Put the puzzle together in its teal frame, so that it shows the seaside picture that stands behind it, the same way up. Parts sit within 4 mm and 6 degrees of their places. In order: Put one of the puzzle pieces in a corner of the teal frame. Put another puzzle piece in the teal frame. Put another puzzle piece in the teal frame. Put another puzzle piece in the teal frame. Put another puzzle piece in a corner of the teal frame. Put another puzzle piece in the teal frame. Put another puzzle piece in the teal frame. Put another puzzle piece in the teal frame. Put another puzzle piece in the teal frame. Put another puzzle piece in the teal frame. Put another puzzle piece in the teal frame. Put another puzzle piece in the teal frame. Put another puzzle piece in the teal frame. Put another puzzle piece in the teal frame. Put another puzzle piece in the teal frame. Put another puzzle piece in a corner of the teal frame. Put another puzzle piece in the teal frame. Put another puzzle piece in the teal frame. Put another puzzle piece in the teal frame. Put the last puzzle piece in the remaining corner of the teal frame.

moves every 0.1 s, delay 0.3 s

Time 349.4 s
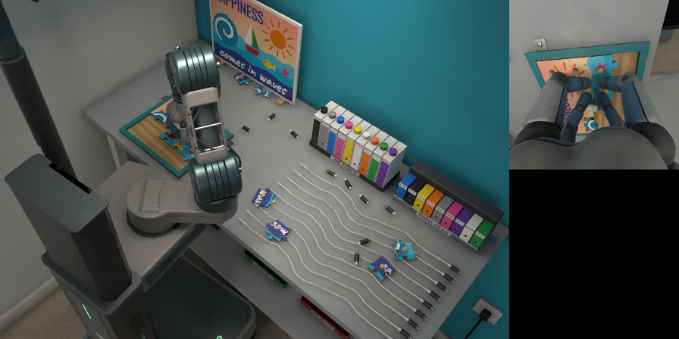C552 R455807523500600501400500508022t500480657i521500657m500521657r480500657e469696471

R559500463499508499500
R559500464499508500500
R559500464499508500500
R560500463500508499500e509501477
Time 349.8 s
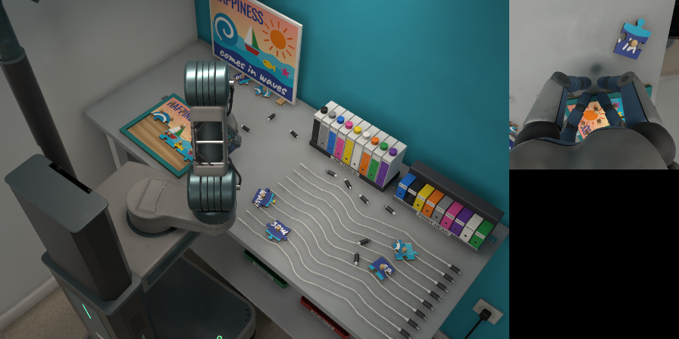C552 R480807507500600501402500520022t500480657i521500657m500521657r480500657e477693455

R559500463500508499500e511503479
R559500463500508499500e513505483
R560500464500508499500
R560500464499508499500
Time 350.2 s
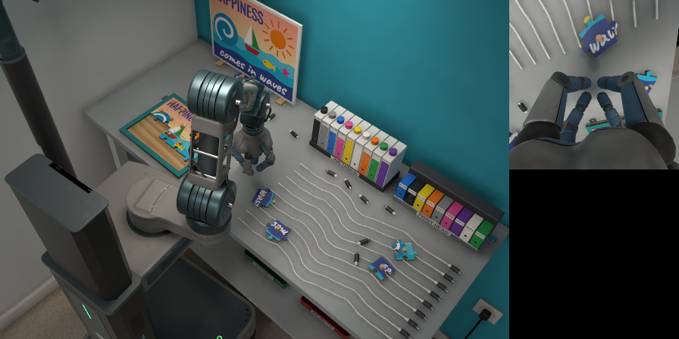C552 R505807491500600500405499531022t500480657i521500657m500521657r480500657e482692445

R559500464499508499500
R559500464500508499500
R560500463500508500500
R560500463500508499500
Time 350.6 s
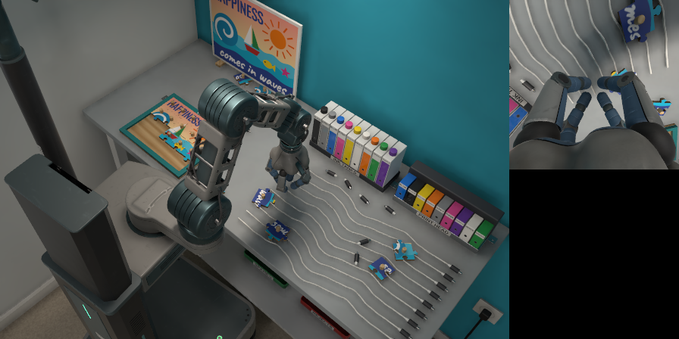C552 R530807475500600500409500542022t500480657i521500657m500521657r480500657e489694438

R559500465500508499500
R559500464500508499500
R560500464499508499500e534523491
R560500464499508499500
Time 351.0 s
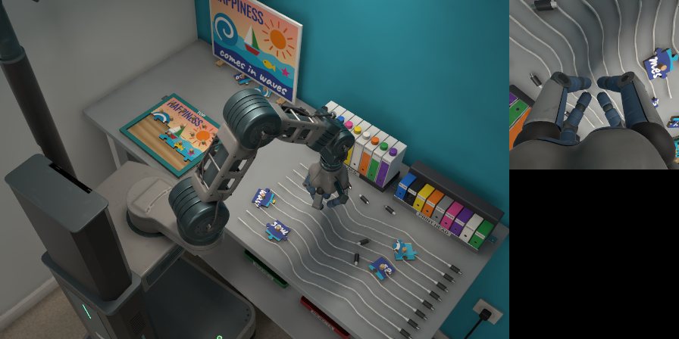C552 R555807459499600500415499552022t500480657i521500657m500521657r480500657e500699435

R559500464500508499500
R558500465500508499500
R553500469500507499500
R546500474500506499500
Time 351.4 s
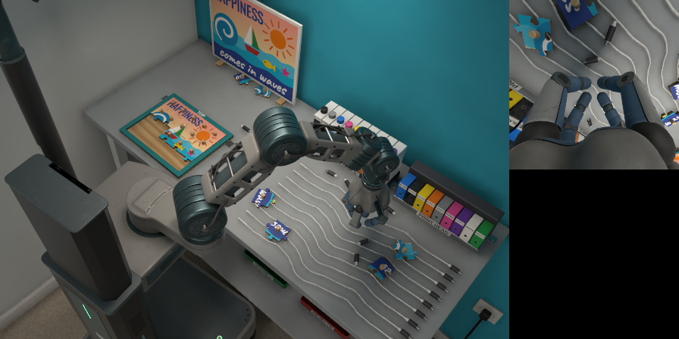C552 R579807443499600500421499562022t500480657i521500657m500521657r480500657e515708431

R535502480499505499500
R523506488499503499500
R512507494
R505503498500501499500
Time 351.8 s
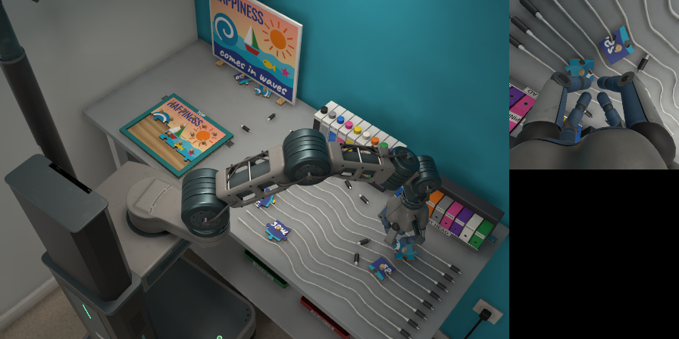C552 R600807430499600501428499569022t500480657i521500657m500521657r480500657e530721427

hold
hold
hold
R499507500
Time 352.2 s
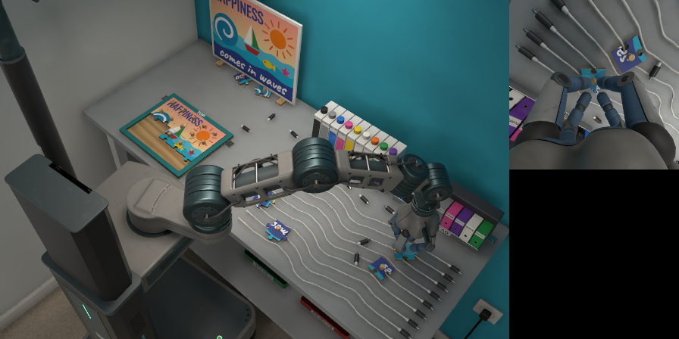C552 R605809427500600500429500571022t500480657i521500657m500521657r480500657e535728427

R499515500i499500500m500499500
R500518500t500503499i494500498m500494498r505500498
R500515500t500502500i498500500m500498500r502500500
R500511500t500502499i496500498m500496498r504500498
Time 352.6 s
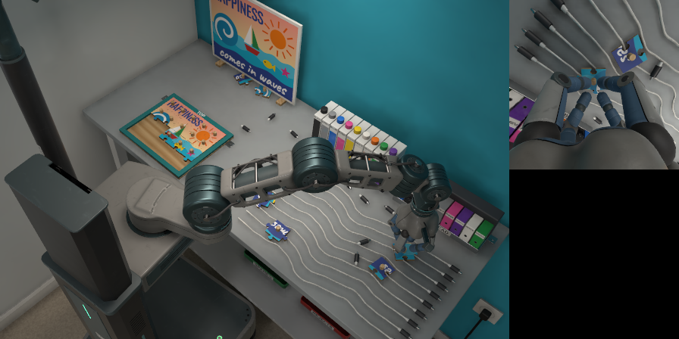C552 R604811427500600500429500571022t500480657i521500657m500521657r480500657e534728427

R500506500t500503501i497500501m500497501r502500501
R500503500t500503501r503500501
Rt500503501i497500501
Rt500505500i496500500m500496500r504500500
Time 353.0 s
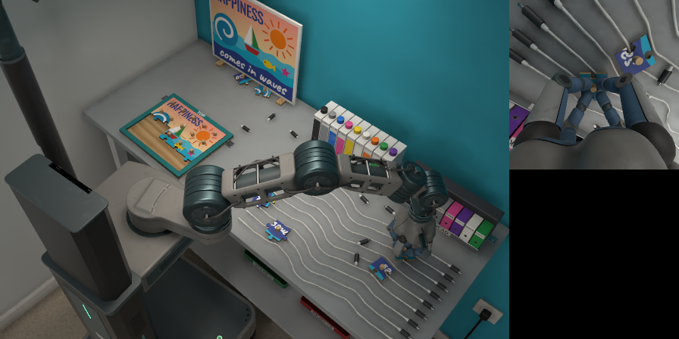C552 R605816427500600500429500571016t500482657i517500656m500517656r483500656e536730427

Rt500505500i495500500m500495500r505500500
Rt500501500i499500500m500499500r502500500
Rt500503498i494500497m500494497r505500497
Rt500507495i488500493m500488493r511500493
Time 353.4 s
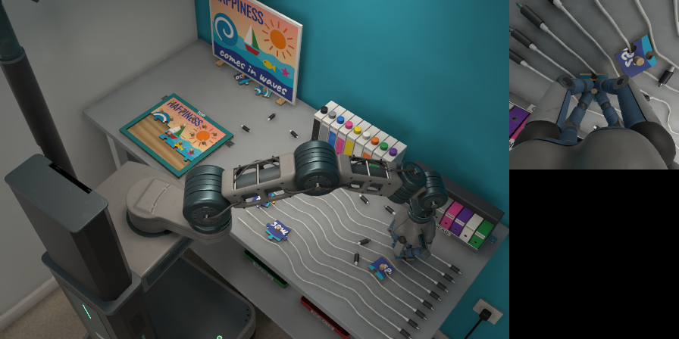C552 R605817427500600500429500571009t500486658i514500658m500515658r485500658e536730427

Rt500510494i484500491m500484491r515500491
hold
Ri486500492m500486492
hold
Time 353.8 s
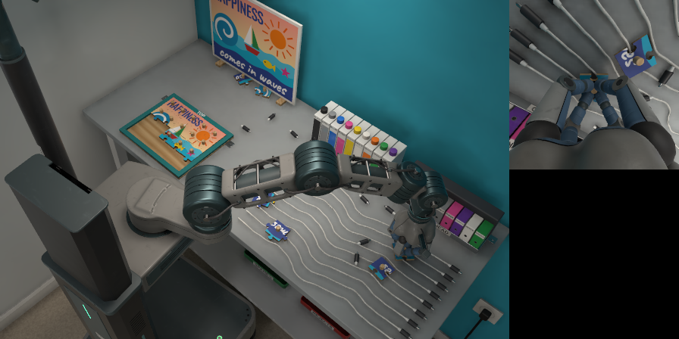C552 R605817427500600500429500571007t500487657i513500657m500513657r487500657e536730427

hold
R500494500
R499487501
R495480504
R488478508500501500500e488482499
R478480514500503500500e480475500
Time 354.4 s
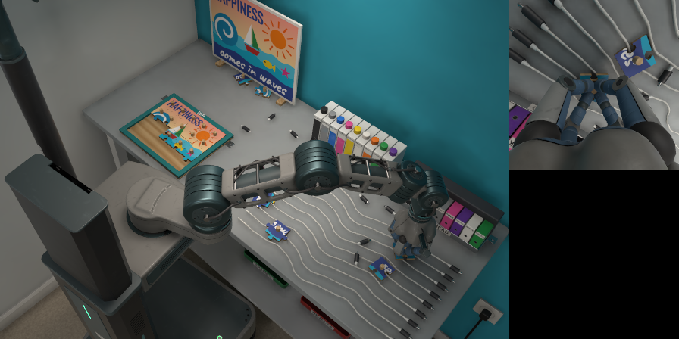C552 R605815427500600500429500571007t500487657i512500657m500513657r487500657e536730427

R467485520500504500500
R455492529500505500500
R447497534500507501500
R442500536500507501500
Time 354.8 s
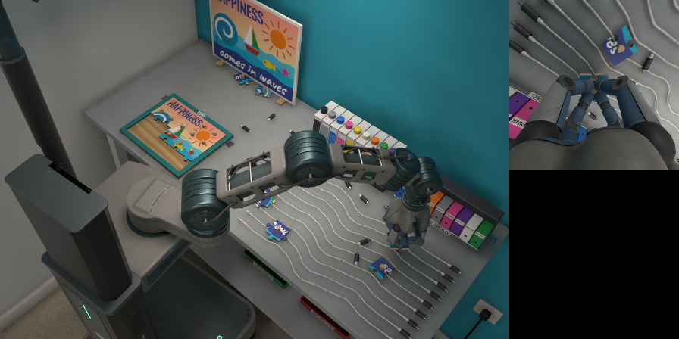C552 R598807432501600500431500573007t500487657i512500657m500513657r487500657e530722427

R441500537500507501500
R440500537500507501500
R440500538500507501500e465482507
R441500538501507501500e468485507
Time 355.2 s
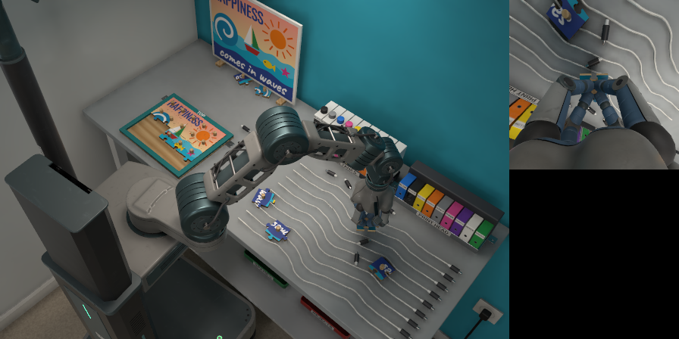C552 R576806446501600500438501579007t500487657i512500657m500513657r487500657e516708431

R441500537501507501500e470485508
R441501538500507501500e473487511
R441500538500507501500e474489510
R441500537500507501500e477492510
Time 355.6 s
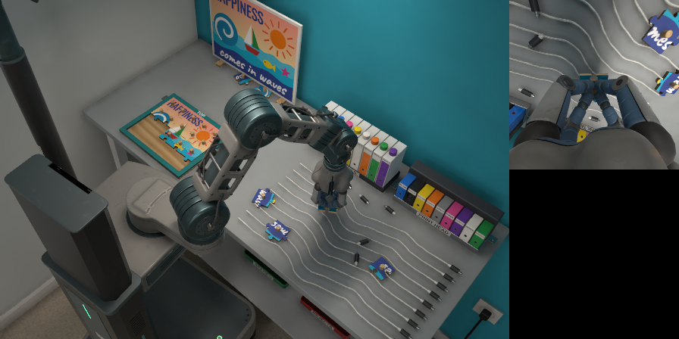C552 R552806462501600500447501585007t500487657i512500657m500513657r487500657e501699435

R441500537500507502500
R442500538501507502500
R442500538501508501500
R441500537500508501500
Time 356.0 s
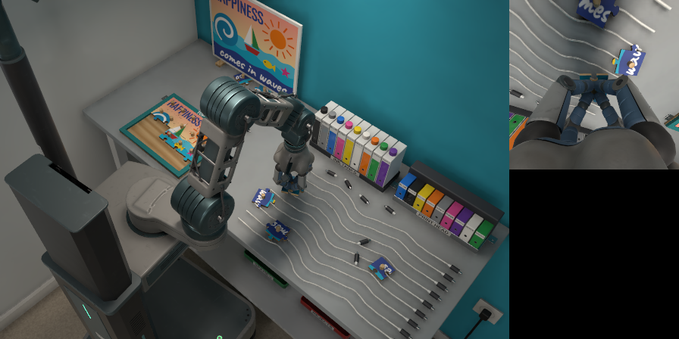C552 R527806478501600499456501590007t500487657i512500657m500513657r487500657e489694439

R441500537500507501500
R441500537500507501500
R441500537500507501500
R441500538500507501500
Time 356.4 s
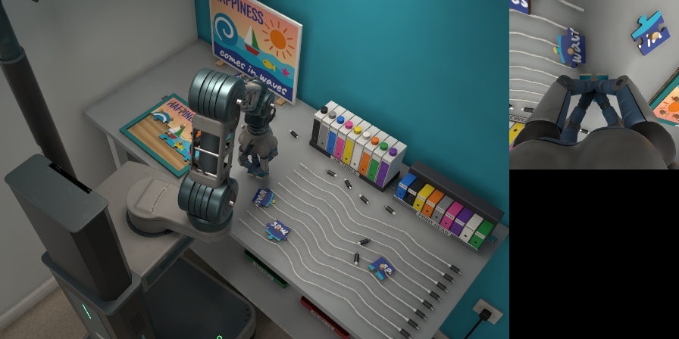C552 R503806494501600500466500594007t500487657i512500657m500513657r487500657e483692445

R442500538500508501500e487506531
R442500537500508501500
R442500536501507500500
R441500538501507500500
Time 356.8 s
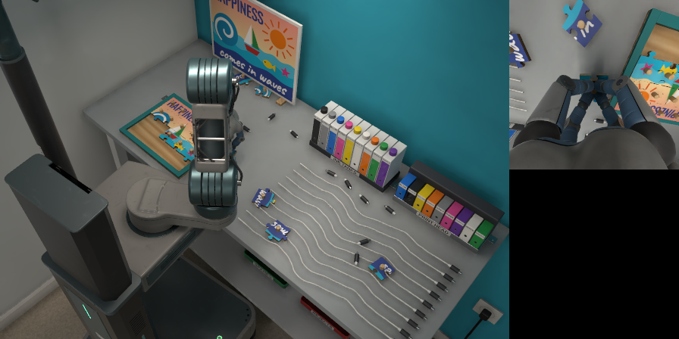C552 R478806511500600500476501597007t500487657i512500657m500513657r487500657e478692456

R441500538500507501500
R442500536500507501500
R445500535501507501500
R452500531501506500500e476514528
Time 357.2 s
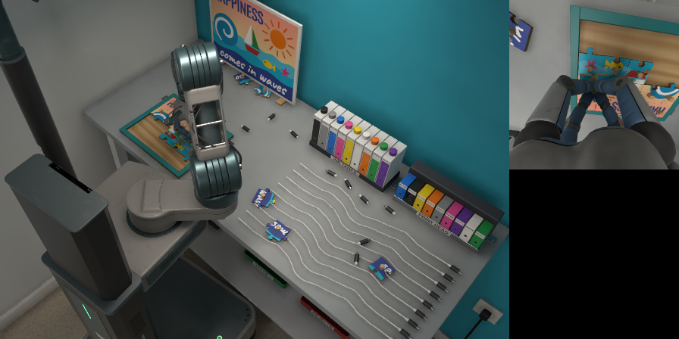C552 R454806527501600499486501599007t500487657i512500657m500513657r487500657e471695471

R461500525501505500500
R473503517501504501500
R483507511
R493509505
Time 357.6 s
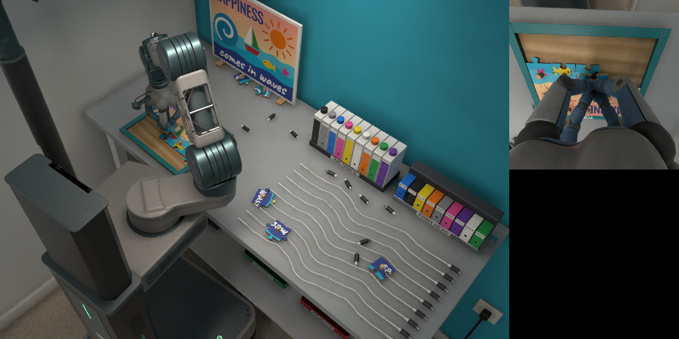C552 R432806541501600499496501600007t500487657i512500657m500513657r487500657e461700487

R499509501500500500500
R500508500
R500507500
hold
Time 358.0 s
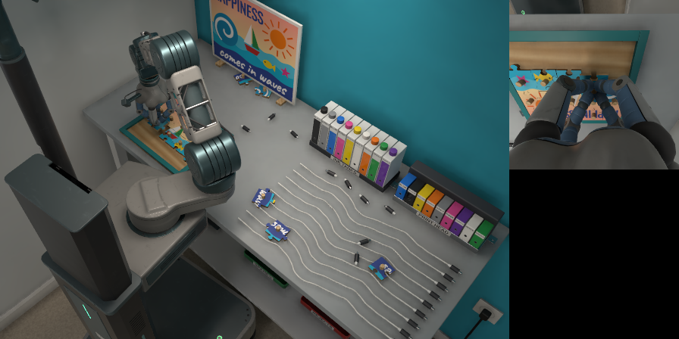C552 R426809545500600500498500600007t500487657i512500657m500513657r487500657e456703493

R501501500
hold
R500501500
hold
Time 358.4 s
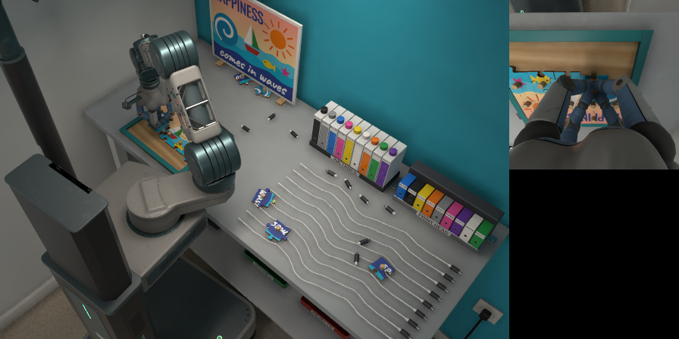C552 R426811545500600500498500600007t500487657i512500657m500513657r487500657e455704494

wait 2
R500501500
R500503499
R500505499500501500500
R500506499t500508496i485500491m500485491r513500493
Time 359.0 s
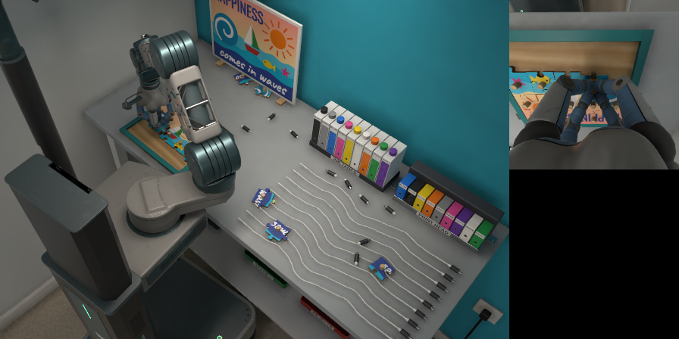C552 R426812545500600500498500600007t500487657i512500657m500513657r487500657e455705494

R500506500
R500500500
hold
hold
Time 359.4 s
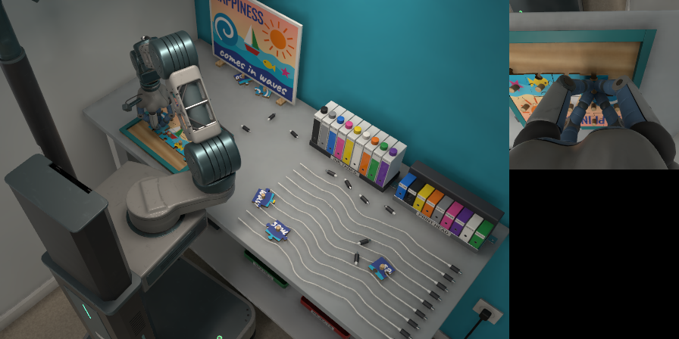C552 R426814545500600500499500600007t500488657i512500657m500513657r487500657e455705495

hold
hold
hold
R501498499
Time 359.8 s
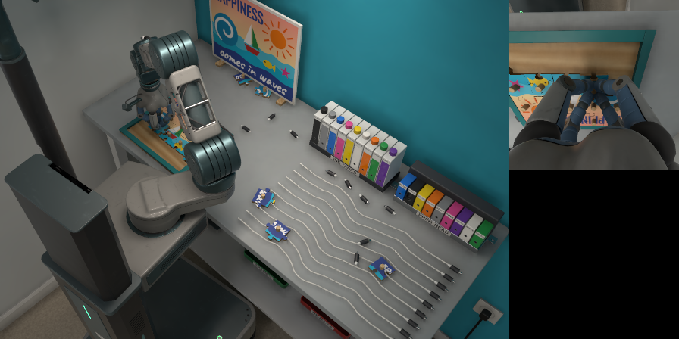C552 R426813545500600500499500600006t500488657i512500657m500513657r487500657e455705495

R501496499
R500496500
hold
hold
R500499500
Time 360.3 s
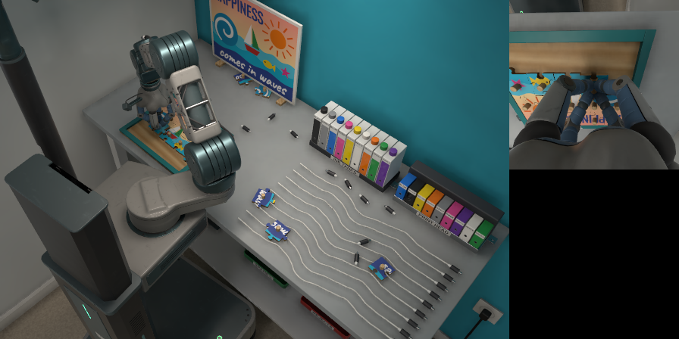C552 R426812545500600500499500600006t500487657i512500657m500513657r487500657e455705494

hold
hold
hold
R500501500
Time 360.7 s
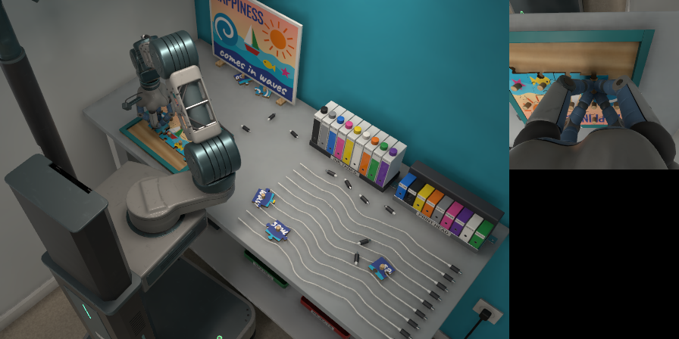C552 R426812545500600500499500600006t500487657i512500657m500513657r487500657e455705494

R500502500
R501504500500499500500
R501505500
R500506500
R500506500
R500505500
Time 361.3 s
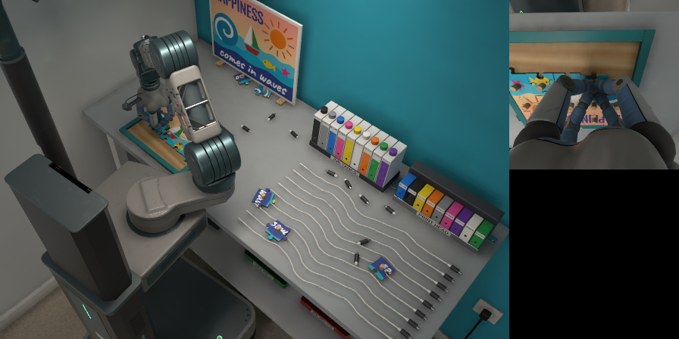C552 R426813545500600500499500600006t500487657i512500657m500513657r487500657e455705495

hold
hold
R500500500t500507497i487499493m500487493r512499494
Rt500503498i494500497m500494497r506500497
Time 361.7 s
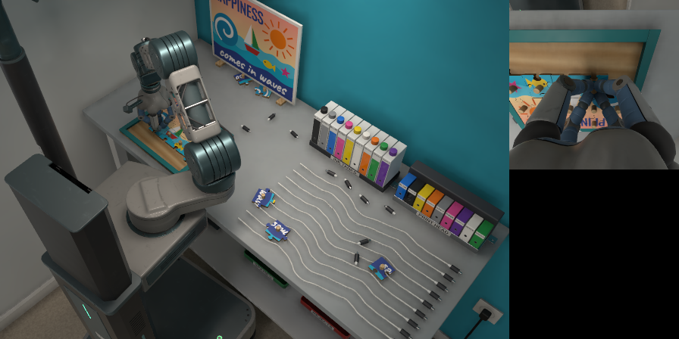C552 R426815545500600500498500600006t500487657i512500657m500513657r487500657e454706496

Rt500499500i501500500m500501500r499500500
Rt500497500i503500500m500503500r497500500
Rt500497500i503500500m500503500r497500500
R500500500
Rt500498500i502500500m500502500
R500496500t500496500i504500500m500504500r497500500
R500491500t500497500m500503500
R503487501500498500500t500486500i515500500m500514500r486500500
R508485504500494500500t500476500i525500500m500525500r475500500
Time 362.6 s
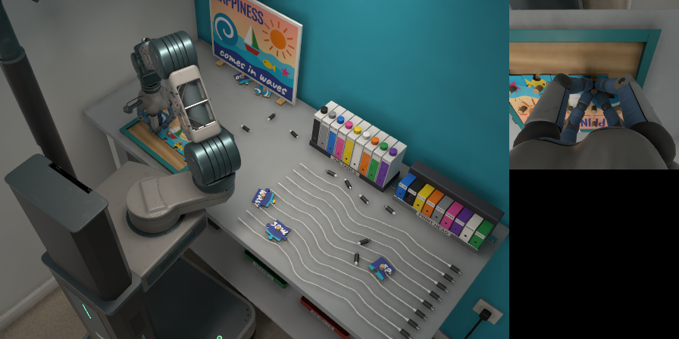C552 R426815545500600500498500600014t500483657i516500657m500516657r483500657e454706496

R518485508500486500500t500470500i535500500m500535500r465500500
R527487513500478500500t500467501i539500500m500539500r461500500
R537491518500470500500t500461500i540500500m500540500r460500500
R545497521500463500500t500466500i534500500m500534500r466500500
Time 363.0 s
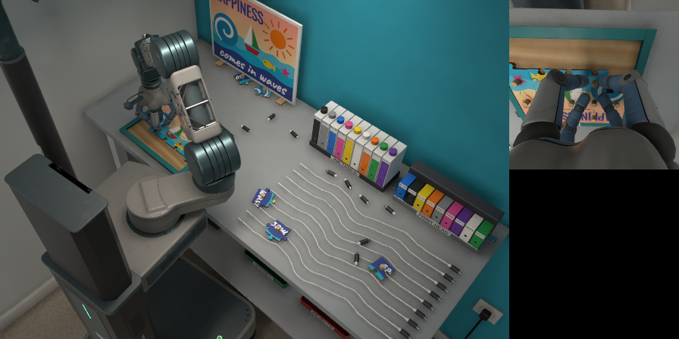C552 R427811545500600500495500600040t500470657i529500657m500528657r472500657e456704494

R550500523500460500500
R551500524500458500500r489500499
R551500524501458499500
R551500524501458499500e520512510
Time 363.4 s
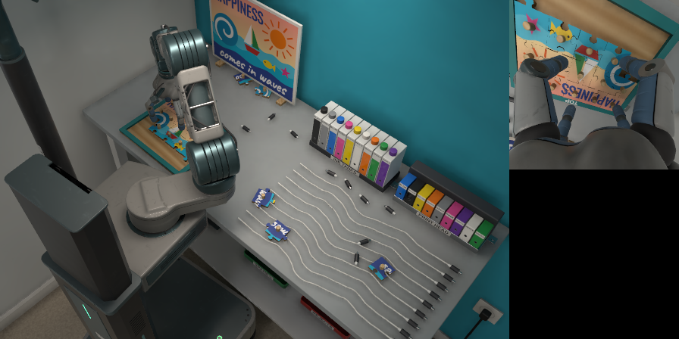C552 R442807552500600500455500589130t500425658i574500658m500574658r426500658e463703495

R551500524501458499500
R551500524500458500500
R550500524500458500500
R549500524501459499500
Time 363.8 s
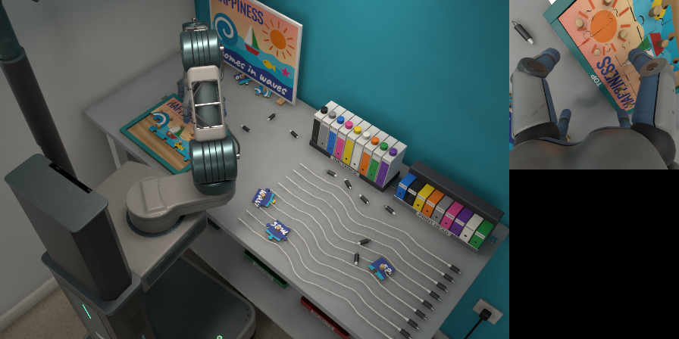C552 R464807562500600500412500547150t500416658i584500658m500584658r416500658e472706499

R545500521501463499500
R538500518501468499500
R527503514501477499500
R517506508501485499500
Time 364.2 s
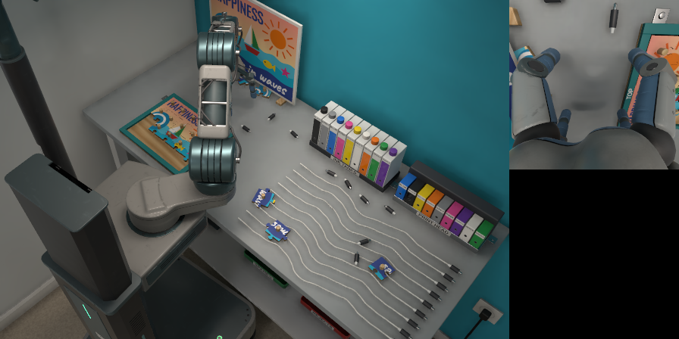C552 R485807571499600500401499489150t500416658i584500658m500584658r415500657e481712506

R508506504500492500500
R503503502
hold
hold
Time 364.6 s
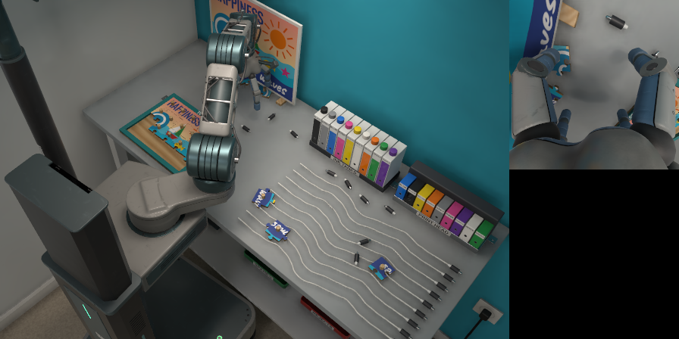C552 R498808577500600500411500454150t500416658i584500658m500584658r415500657e486717511

hold
R500507500
R500514500
R500517500
